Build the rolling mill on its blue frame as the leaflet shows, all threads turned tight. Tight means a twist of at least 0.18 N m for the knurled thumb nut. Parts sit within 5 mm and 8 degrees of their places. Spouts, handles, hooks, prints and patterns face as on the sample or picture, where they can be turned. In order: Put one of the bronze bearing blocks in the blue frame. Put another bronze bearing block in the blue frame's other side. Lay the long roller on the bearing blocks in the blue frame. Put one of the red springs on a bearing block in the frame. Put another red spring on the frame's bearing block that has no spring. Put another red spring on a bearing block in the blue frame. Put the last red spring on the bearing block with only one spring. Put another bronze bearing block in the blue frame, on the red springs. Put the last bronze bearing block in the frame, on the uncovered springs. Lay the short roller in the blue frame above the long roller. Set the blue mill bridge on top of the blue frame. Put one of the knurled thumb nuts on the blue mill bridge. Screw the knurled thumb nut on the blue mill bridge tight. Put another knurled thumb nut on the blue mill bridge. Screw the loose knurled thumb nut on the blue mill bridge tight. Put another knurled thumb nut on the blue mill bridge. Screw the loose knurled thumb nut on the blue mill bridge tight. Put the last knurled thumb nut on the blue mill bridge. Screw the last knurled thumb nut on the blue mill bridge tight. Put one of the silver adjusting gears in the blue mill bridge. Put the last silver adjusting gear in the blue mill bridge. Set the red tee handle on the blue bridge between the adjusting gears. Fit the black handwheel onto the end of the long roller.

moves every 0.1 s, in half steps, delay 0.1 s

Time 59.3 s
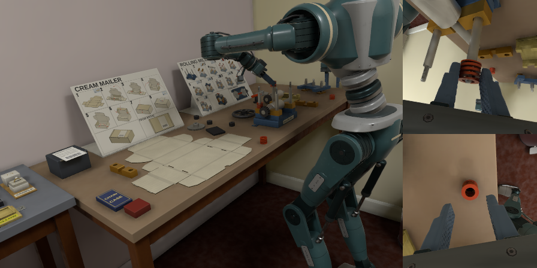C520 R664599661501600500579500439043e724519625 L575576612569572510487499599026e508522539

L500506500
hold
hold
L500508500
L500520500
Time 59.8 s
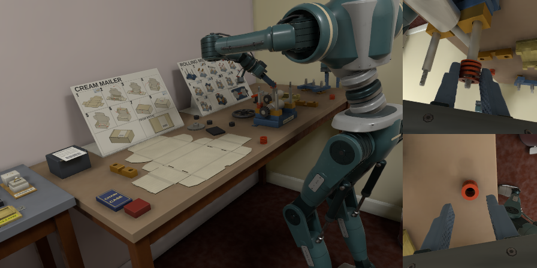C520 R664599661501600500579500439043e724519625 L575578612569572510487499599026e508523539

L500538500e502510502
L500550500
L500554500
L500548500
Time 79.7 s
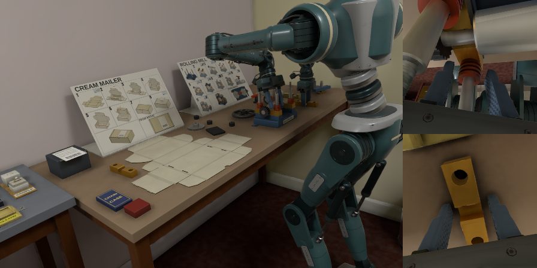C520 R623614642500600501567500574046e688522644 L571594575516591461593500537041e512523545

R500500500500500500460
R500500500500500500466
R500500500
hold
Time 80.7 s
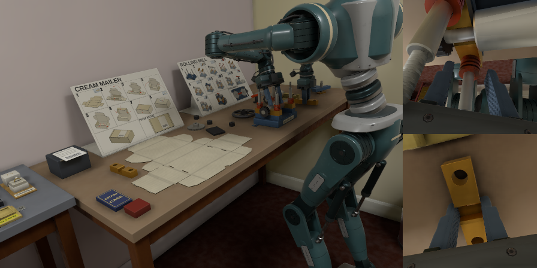C520 R623610642500600501567500574028e689521644 L570590577516591461593500538041e512522545

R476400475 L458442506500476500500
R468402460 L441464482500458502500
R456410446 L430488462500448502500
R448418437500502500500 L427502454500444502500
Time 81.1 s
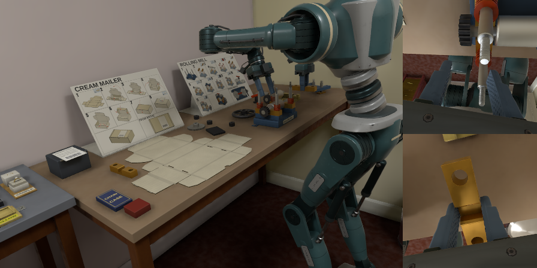C520 R617588634500600501567500574028e688512645 L558579575525591467579501562047e504516531

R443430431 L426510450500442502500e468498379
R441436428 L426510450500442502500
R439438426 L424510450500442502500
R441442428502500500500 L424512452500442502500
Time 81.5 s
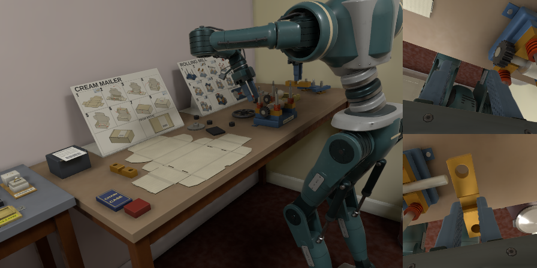C520 R606575621500600501568499574015e677506646 L544581566535592479550501587047e500516512

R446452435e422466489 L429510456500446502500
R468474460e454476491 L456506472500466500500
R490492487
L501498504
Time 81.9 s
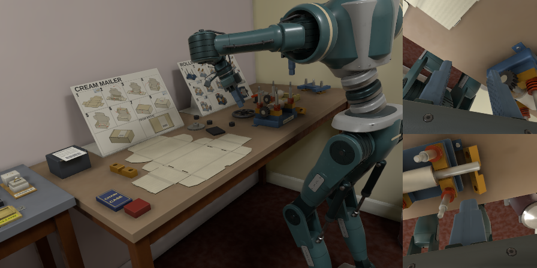C520 R597567610500600502568498574000e662500644 L532583558539592492521500598047e500518490

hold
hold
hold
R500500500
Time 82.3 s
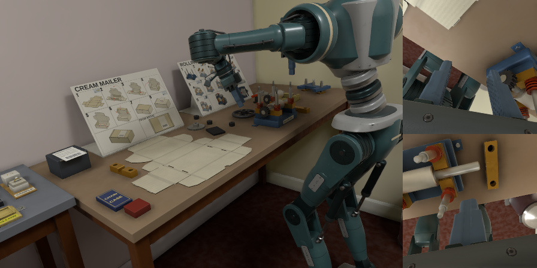C520 R597567610500600501568499574000e662500644 L533583559539592491521500598047e500518491

R500500500500500500540
R507506503500502500540
R517518506500504500540
R534540511500506500535
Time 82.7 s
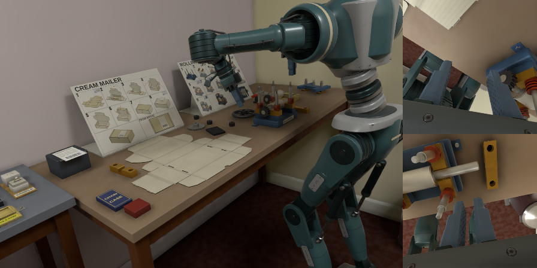C520 R598569610500600501569499573021e663501645 L533583559539592491521500598047e500518491

R547560515498508500500
R551580517498508500500
R549594515498508500500
R536600513500506500500
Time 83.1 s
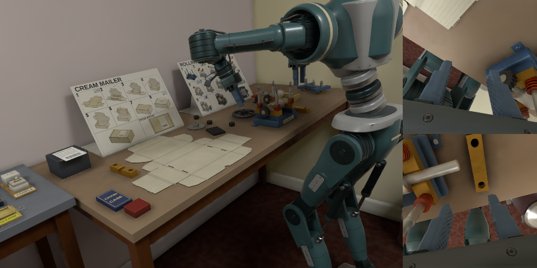C520 R609585614500600500573500568047e673510646 L533583559539592491521500598047e500518491

R524594509500504500500e508540503
R513572504e496532501
R504546501
R500524500
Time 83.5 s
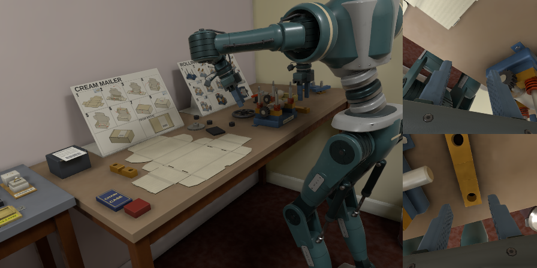C520 R612601615500600500574500567047e673518647 L533583559539592491521500598047e500518491

hold
hold
R500510500
R500526502
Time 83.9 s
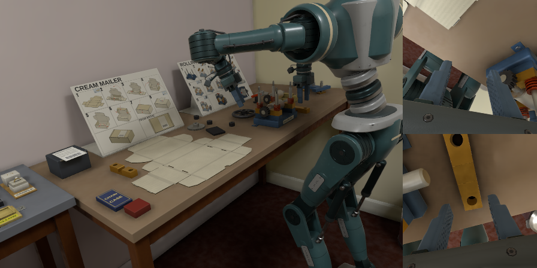C520 R612603615500600500574500567047e673519647 L533583559539592491521500598047e500518491

R500544502
R500552502
R500544500
R500530500
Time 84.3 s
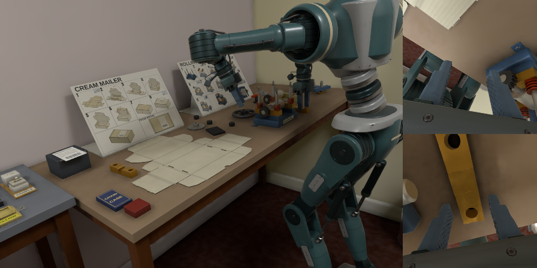C520 R612612615500600500574500567047e671524646 L533583559539592491521500598047e500518491

R500516500
hold
hold
R500498500500500500460
R500498500500502500460
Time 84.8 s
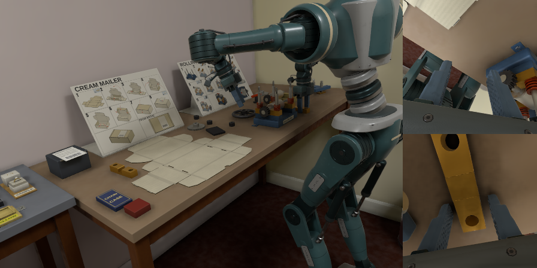C520 R612614615500600500574500567047e671526646 L533583559539592491521500598047e500518491

R500500500500500500460
R500500500500500500463
hold
hold
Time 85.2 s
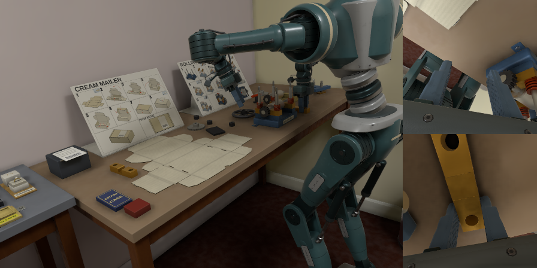C520 R612614615500600500574500567028e671525646 L533583559539592491521500598047e500518491

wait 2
R500488500
R500470500
R496440501498500502500
R494412501496502503500 L500498502
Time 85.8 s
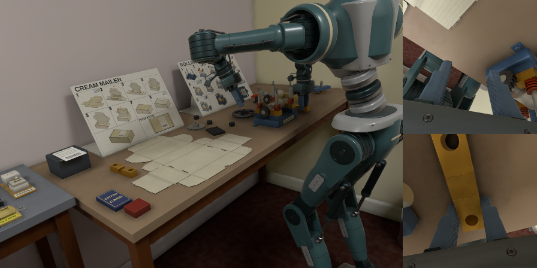C520 R612608615500600499574501567028e673522646 L533583559539592491521500598047e500518491

R488394502489508506500e530444500 L506496511503498495500e498500502
R480388503481512509500 L512490527508494489500
R468390505470516515500 L521484547515492482500
R462396505460522518500 L528478565521490475500
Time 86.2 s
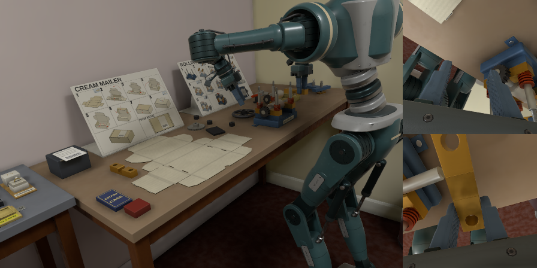C520 R609588615495599488578511561028e678514646 L534581563544590496519495598047e500518492

R458410506457524521500 L531476572522490472500
R454424507455526523500 L531474574522488471500
R454438507455526523500 L531472574522488471500
R457446508455526521500 L531472572524488472500
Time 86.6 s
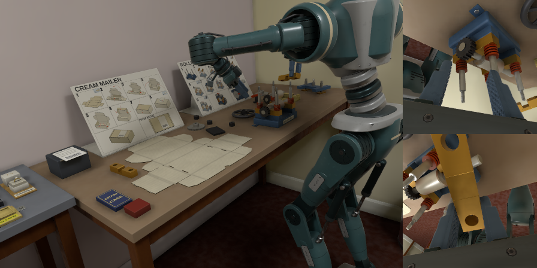C520 R600571617476588460583540538028e687513645 L541576578561578513508477597047e500520496

R457452508453526521500 L531472572524488472500e500514524
R455456509453526521500e510524499 L529470573524488470500
R455460511453526521500 L527470573522488471500e502526528
R455462513455526521500 L529470573522488471500e504528530
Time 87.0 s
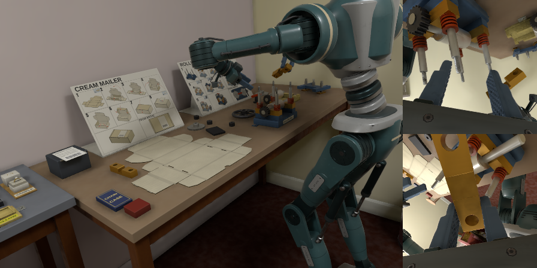C520 R591561618455565439580560506028e689519644 L547570594574560531494461592047e499524502

R455462513455526521500 L529468573524488472500e505526536
R457466512453526521500 L529472571524488472500
R458462514453526521500 L525468571522488471500
R460462516455526521500 L525468571522488471500
